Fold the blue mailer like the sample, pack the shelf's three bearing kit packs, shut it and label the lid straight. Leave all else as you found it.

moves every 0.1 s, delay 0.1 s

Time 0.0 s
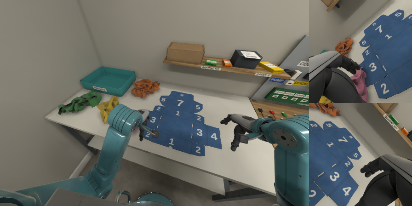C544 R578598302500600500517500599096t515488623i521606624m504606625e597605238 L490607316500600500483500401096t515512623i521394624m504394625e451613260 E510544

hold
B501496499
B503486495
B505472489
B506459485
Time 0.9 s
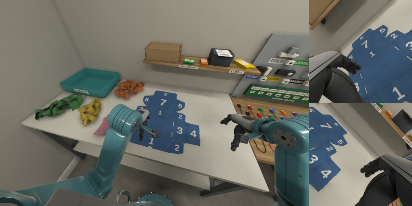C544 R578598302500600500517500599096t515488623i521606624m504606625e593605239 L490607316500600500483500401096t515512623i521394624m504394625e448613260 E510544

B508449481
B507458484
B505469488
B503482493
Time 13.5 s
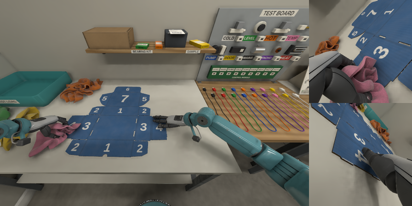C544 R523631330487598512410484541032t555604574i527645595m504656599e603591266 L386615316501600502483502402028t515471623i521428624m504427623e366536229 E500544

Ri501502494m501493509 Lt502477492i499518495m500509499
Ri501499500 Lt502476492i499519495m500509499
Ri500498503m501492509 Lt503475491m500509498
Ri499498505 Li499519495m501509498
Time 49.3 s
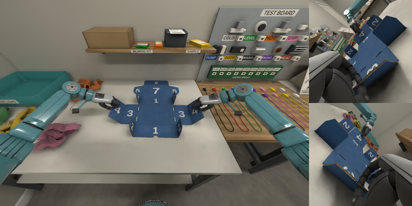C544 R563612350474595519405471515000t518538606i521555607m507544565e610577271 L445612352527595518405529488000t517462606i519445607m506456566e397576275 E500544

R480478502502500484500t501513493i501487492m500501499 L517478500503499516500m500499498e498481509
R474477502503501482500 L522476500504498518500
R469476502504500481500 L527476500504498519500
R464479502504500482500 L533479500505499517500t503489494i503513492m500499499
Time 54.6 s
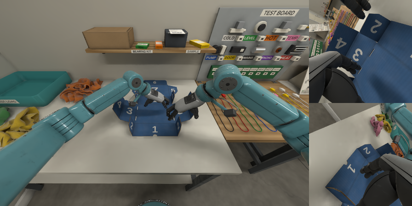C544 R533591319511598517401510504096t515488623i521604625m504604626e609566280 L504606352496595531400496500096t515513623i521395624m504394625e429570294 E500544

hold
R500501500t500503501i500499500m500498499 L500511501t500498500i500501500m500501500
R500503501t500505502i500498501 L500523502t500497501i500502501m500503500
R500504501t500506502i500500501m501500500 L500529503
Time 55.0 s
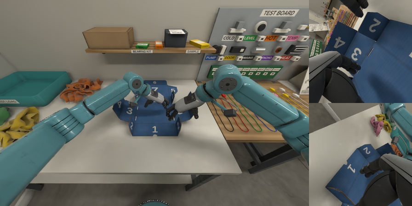C544 R533591320511598517401510504096t516489623i521601626m504605625e609566280 L504609352496595531400496500096t515511623i521396625m504394625e429571294 E500544

R500503500t500510503i500498501m500499501 L500526503
R500503500t499504500i500498500m500494500 L500518501
R500503500t500502500m500495500 L499510500
R500503500t500500499i500498499m500496500 L500507500
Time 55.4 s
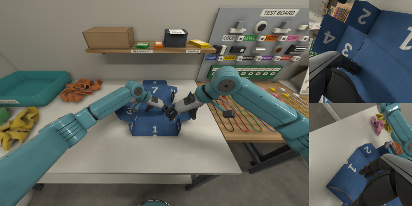C544 R533593320511598517401510504088t515497625i521599626m504601625e609567279 L504618353496595531400496500096t515510624i521397625m504396625e430575293 E500544

R500504501i500497499m500495500 L500509500
R501504502t500501499i500496500 L500511500
R501504502t500503500i500495500m500495500 L499513500
R500504501t500504500i500495500m500495500 L499515501
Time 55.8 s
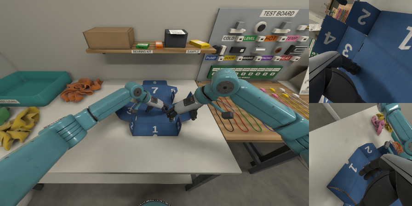C544 R533594320511598517401510504083t515498624i521595625m504596625e609568279 L504619354499595531400499501096t515510624i520397625m504396625e430576292 E500544

R500504501t500505500i500496500m500495500 L500517501
R501504502i500496500m500495500 L500518501
R501504502t500504500i500495500m500495500 L499519500i503502501
R501504502t500504500m500496500 L499520500t501500500i504502501
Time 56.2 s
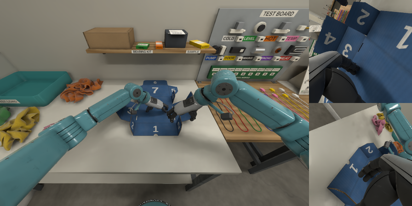C544 R533596320511598517401510504071t516503625i521589625m504589625e609568279 L505619354501595532400501501096t514510624i519395624m504396625e430577292 E500544

R500504503t500504500i500495500m500495500
R501504503t500504500m500496500 Li505502501
R501504502t500504500i500495500m500495500 Lt502499500
R501504502t500504500m500496500 Lt503499500i506502501
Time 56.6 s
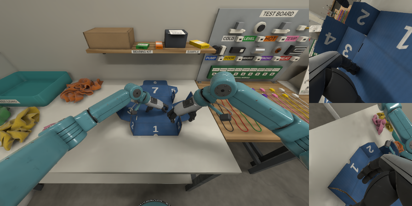C544 R533597321511598517401510504061t516508625i521584625m504584625e609569279 L505619354501595532400501501096t514511623i519396625m504396625e430577292 E500544

R500504503t500504500i500495500m500495500
R500504503t500504500 Lt503498501i506502501
R501504502t500504500i500495500m500495500 Lt503498501i507503501
R501504502t500504500
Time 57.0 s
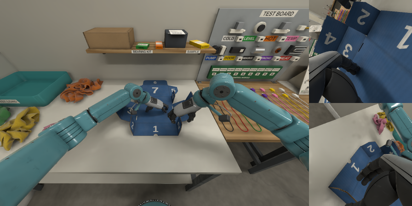C544 R533598321511598517401510504051t516512625i521578625m504578625e609570279 L505619354501595532400501500096t514511623i519396625m504396625e430577292 E500544

R501504503t500504500i500495500m500495500 Lt503497500i507503501
R501504503t500504500
R501504503t500504500i500495500m500495500 Lt503497500
R501505502t500505500 Lt503496501i507504502
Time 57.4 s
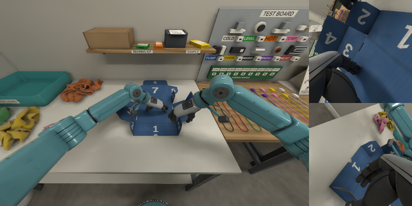C544 R533600321511598517401510504041t516517625i521573625m504573625e609570278 L505619354501595532400501500096t515511623i520395624m504396625e430577292 E500544

R501504502t500505500 L499520499t504494502i507505502
R500503502t500502500 Li507506502
Rt500505499i500496499m500498499
Rt499502500i501500500m499500500 Lt503494501
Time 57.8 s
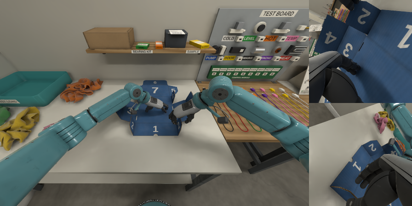C544 R533601321511598517401510504033t516522625i521570625m504570625e609571278 L505619354501595532400501500096t515511623i521395625m504396625e430577292 E500544

Ri500501500 Lt503495501i506506502
Rm500501500
Li506507502
R501501503
R501502504 Li506508502
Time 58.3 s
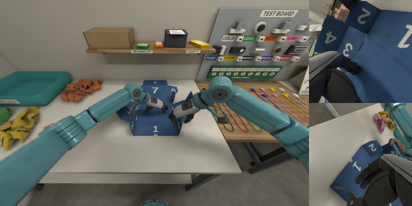C544 R533601321511598517401510504032t515523625i521570625m504570625e609571278 L504619354501595532400501500096t516510623i521395624m504396625e430577292 E500544

hold
Lt502496501i506509503
R501501502
hold
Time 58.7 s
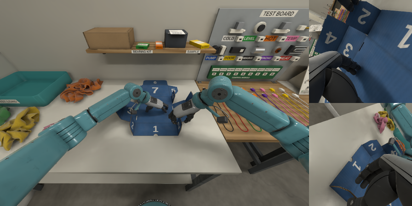C544 R533601321511598517401510504032t515523625i521570625m504570625e609571278 L505619354501595532400501500096t515510623i521395625m504396625e430577292 E500544

R502504502t500502500 Li506509503
R502510503t501507499i500497500m500499500
R503515503t500503500i500498500m500498500
R503516503500499500500t500503500i500496500m500496500
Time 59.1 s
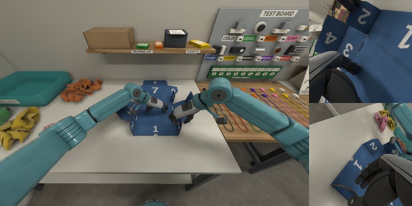C544 R533603322511598517401510504027t515527624i521569625m504570625e609571278 L505619354501595532400501500096t515510623i521396625m504396625e430577292 E500544

R502513503t500499500i500499500m500498500 Lt502495501
R501507502t501509498i500495499m500498499 Li506509503
Rt500501500i500498500m500499500
Rt500504499i500498499m500499500
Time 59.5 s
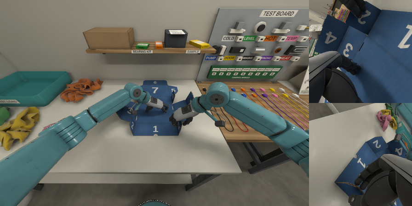C544 R534607322511598518401510503019t516531624i521565625m504566624e609573276 L505619354501595532400501500096t515510623i521396625m504396625e430577292 E500544

Rt500508498i500494499m500497500
Rt499501501i500498501m500497501
Rt500496501i500501501m500499500
Rt500504499i500497499m500497499
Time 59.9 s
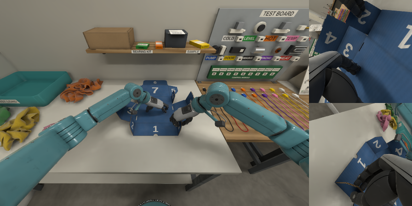C544 R534607322511598518401510504013t515534624i521561625m504564625e609573276 L505619354501595532400501500096t515510623i521397625m504396625e430577292 E500544

Rt500500501i500498500m500498500
Rt500502501i500497501m500496501
Rm500497501
Rt501508498i500495499m500497499 Li506509502
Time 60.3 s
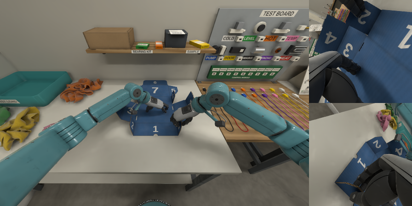C544 R534607322511598518401510504011t515535624i521559626m504561626e609573276 L505619354501595532400501500096t515510623i521397625m504396625e430577292 E500544

Rt500502500i500497500m500498500
Rt500503499i500497499m500499499
Rt500507498i500495498m500497499
Rt501513495i500491496m500495498
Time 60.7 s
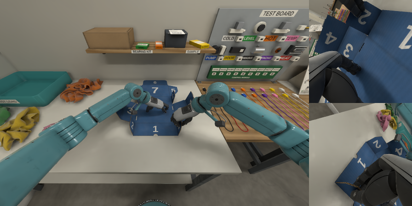C544 R534607322511598518401510504003t516539624i521556625m504558625e609573276 L505619354501595532400501500096t515509623i521398625m504396625e430577292 E500544

Rt502519493i499487495m500493498 Li506507501
Rt502520491i499485494m500494498 Li506506501
Rt502520491 Li506505501
Rt502521490i499484493m500493497
R501500503 Li506504500
R501498506 Li506503500
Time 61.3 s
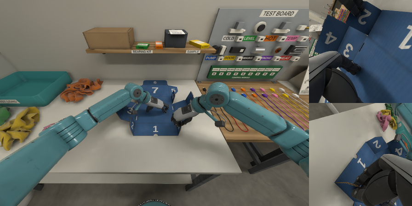C544 R534607322511598518401510503000t516542623i521554625m504555624e609573276 L505619354501595532400501500096t515509623i521398625m504396625e430577292 E500544

R500496510 Li507502500
R500495513 Li507501499
R501494517500500501500 Li507500499
R502495521 Lt503497500i507500499
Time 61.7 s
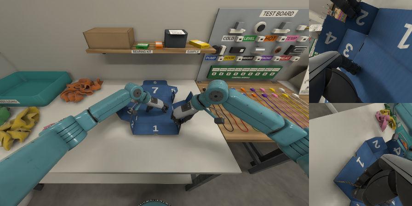C544 R533606324511598517401510503000t515542623i520554625m503555624e608572278 L505619354501595532400501500096t515509623i521397625m504396625e430577292 E500544

R502498524 Li507499499
R501501526 Li507499499
R501504528 Lt503497501i507499499
R500508529500501501500 Li507499499
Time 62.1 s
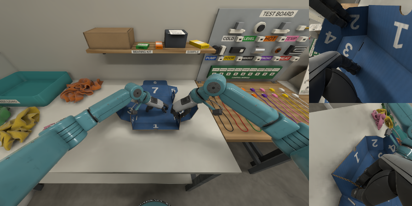C544 R533603332509598517400509503000t516541623i520554624m503554624e605571282 L505619355500595533400500499096t515508623i521396625m504396625e430577292 E500544

R499512528 Li507498498
R498515527 Li507497498
R498517524501500500500 Lt504497501
R499518520 Li508497498
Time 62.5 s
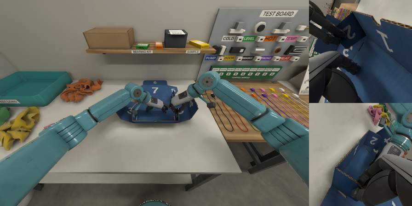C544 R532605342508598516400508504000t516541623i520553624m503554624e599571286 L505619355500595533400500499096t515508623i521396625m504396625e430577292 E500544

R501513514t501511496i500493497m501497498 Li508496498
R501505507t501500500i500501500m500499500
R501495502t500499500m500501500 Lt503498500i507496497
R501486500t500499500i500502500m500502500 Li507495497
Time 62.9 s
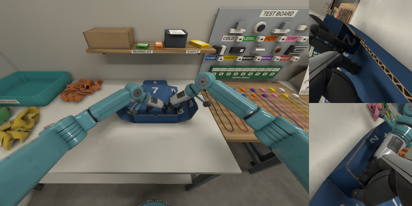C544 R532609347508598517400507504000t516540623i520554624m504555625e595572287 L505619354500595533400500499096t515507624i522395624m504396625e430577292 E500544

R501480511t499501500i499500500m500501500 Li507497498
R502478532t500500499i500501500m500501500 Li506501500
R502482547503499500500t500494500i500506500m500506500 Lt503498500i506503501
R502490550509499499500t500489501i501511501m500510501 Li506504502
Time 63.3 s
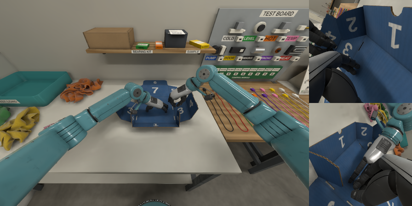C544 R532601352508598517400507504001t516539623i519555624m504556625e593567291 L504619354499595532400500499096t515507623i522392622m504396625e430577292 E500544

R502499548514499498500t499490501m500509501 Li506505503
R502505545518499498500t499493501i501506501 Li505507503
R502509542519499498500 Li505506503
R502510540519498498500
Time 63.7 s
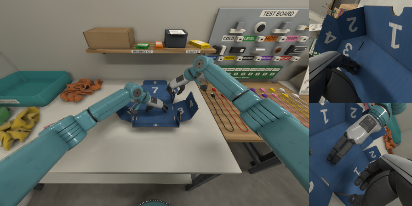C544 R533598372509593534400509503022t515529624i520566625m504566625e583562296 L505619354500595532400500500096t515507623i522393623m504396625e430577292 E500544

R501509532515498498500
R501506517 Lt504497501i505506502
hold
Li505506502
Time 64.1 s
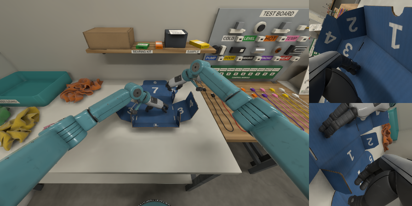C544 R534600385510585552401510503025t515527625i521566626m504566625e578563297 L505619354500595532400500500096t515508623i522394624m504396625e430577292 E500544

Li505507502
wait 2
R500503502 Li505508502
Li505508503
R500503502500500500500
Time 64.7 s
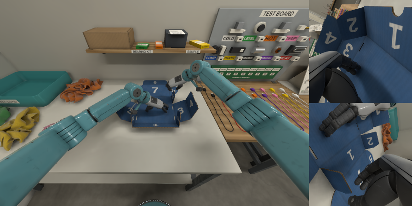C544 R533601385511584552401510503025t515527625i521566626m504566625e578563297 L505619354501595532400501500096t515509623i521395624m504396625e430577292 E500544

Li504509503
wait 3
Li505509503
R500502502t500502500i500499500m500499500
R500508502t500504499i500498499
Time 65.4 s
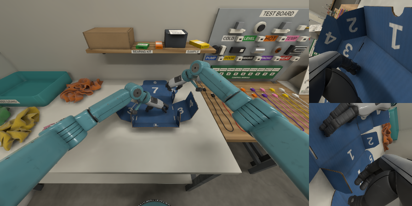C544 R533601385511584553401510503025t515527625i521566626m504566625e578563297 L505619354501595532400501500096t515509623i521396625m504396625e430577292 E500544

R500518502t501508498i500495499m501497499 Li505510503
R501526502t500501500i500499500m500499500e499507498
R501527502t501507498i500496499m500497499e498508498 Le503500500
R501521502t501514496i500491497m500495498e497506498
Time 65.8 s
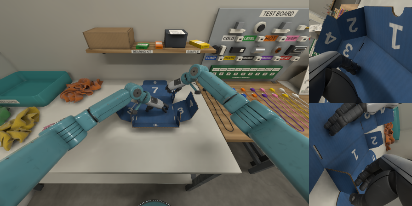C544 R533607385510584553401510503016t515532623i521563625m504564625e577565297 L505619354501595532400501500096t515509623i521396625m504396625e430577292 E500544

R500511501t500499501i500499501m500498500
Rt500498501i500501501
Rt500504499i500497499m500498500 Li504510503
Rt501516494i500489496m500493498
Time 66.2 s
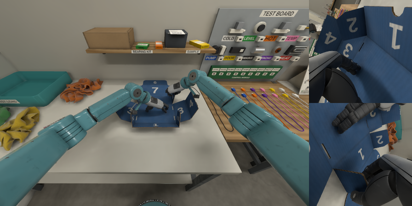C544 R533612385511584553401510503010t516536623i521560625m504562625e577567296 L505619354501595532400501500096t515509623i521396625m504396625e430576292 E500544

Rt499497501i500500501m500499500 Li504511503
Rt500496502i500502501
Rt501504499i499496499m501500500
Rt502518493i499489496m500494498
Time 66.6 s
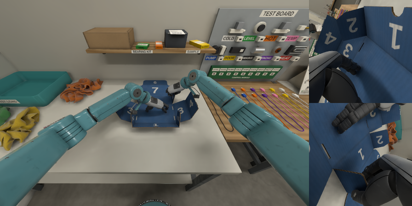C544 R533612385511584553401510503006t515538623i521558625m504559624e577567296 L505619354501595532400501500096t515509623i521396625m504396625e430576292 E500544

Rt502520491i499487495m500493497
Ri500487495m500494498
Rt502516493 Li505512503
Ri500486494
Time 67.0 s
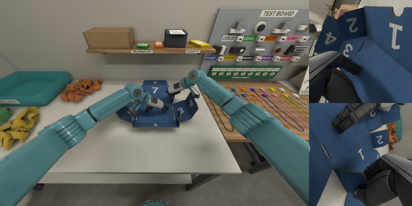C544 R533612385510584553401510503000t516543622i521556624m504556623e577567296 L505619354501595532400501500096t515509623i521396625m504396625e430576292 E500544

Rt502517493m500495498
Rt501518492i498486494
Li504513503
R501500500
R501496498500500501500
R501493496499500502500 Li504513504
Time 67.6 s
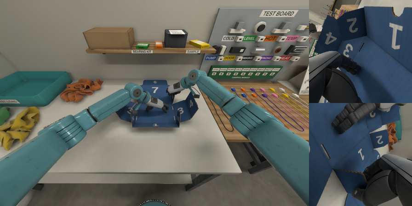C544 R533611385510584553401510503000t516543622i520556624m504556624e577567296 L505619354501595532400501500096t515509623i521396625m504396625e430576292 E500544

R501491493497501502500
R501490491495501503500 Li504514504
R501490489492500504500
R501492486491500504500
